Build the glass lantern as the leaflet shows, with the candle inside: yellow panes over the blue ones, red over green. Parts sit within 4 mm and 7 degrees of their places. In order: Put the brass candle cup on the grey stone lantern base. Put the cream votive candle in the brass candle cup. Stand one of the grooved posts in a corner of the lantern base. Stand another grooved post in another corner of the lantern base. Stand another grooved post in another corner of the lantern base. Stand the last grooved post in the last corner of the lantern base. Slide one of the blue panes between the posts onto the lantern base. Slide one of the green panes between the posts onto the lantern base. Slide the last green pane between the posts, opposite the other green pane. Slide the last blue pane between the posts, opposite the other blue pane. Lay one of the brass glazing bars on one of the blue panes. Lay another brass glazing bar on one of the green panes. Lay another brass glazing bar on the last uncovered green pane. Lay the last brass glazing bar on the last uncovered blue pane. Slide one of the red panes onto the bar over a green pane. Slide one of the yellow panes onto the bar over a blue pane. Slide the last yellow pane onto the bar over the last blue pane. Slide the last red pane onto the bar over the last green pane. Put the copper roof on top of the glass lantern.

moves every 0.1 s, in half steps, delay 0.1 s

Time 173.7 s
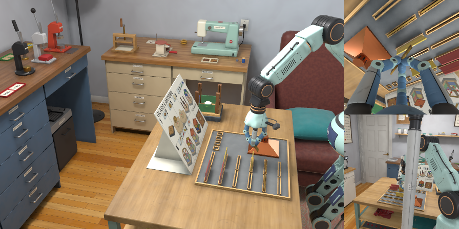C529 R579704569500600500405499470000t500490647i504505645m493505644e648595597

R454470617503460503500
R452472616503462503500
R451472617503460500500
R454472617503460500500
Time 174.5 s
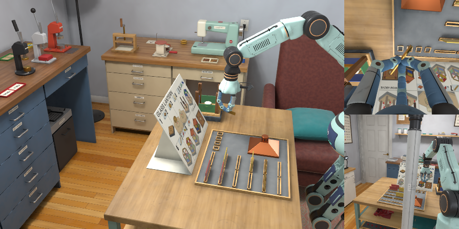C529 R559691620498600500438499421000t500490647i504505645m493505644e641600620

R454472617502460501500
R455472616503462503500
R459478601503466503500
R466486586502470501500
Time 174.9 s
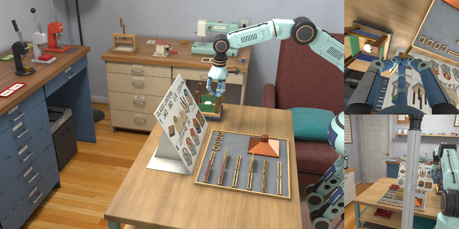C529 R550685645497600501463500407000t500490647i504505645m493505644e635612631

R474496564502478501500
R483504543502486501500
R490508525503490500500
R494510511
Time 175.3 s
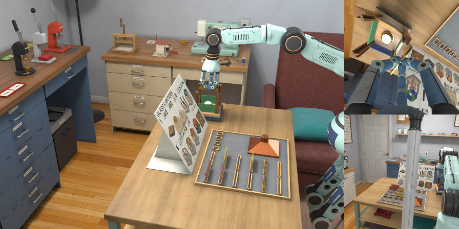C529 R545684657497600501478500402000t500490647i504505645m493505644e631623636

R497508500
hold
hold
hold
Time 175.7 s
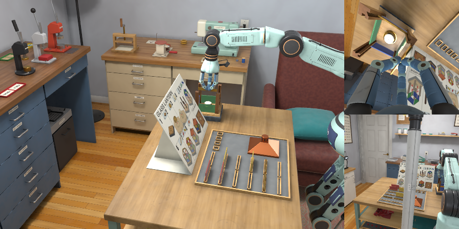C529 R544686658497600501479501402000t500490647i504505645m493505644e630624636

R500500500
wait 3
R500506500499498502500
R500512500499496502500
R500512500
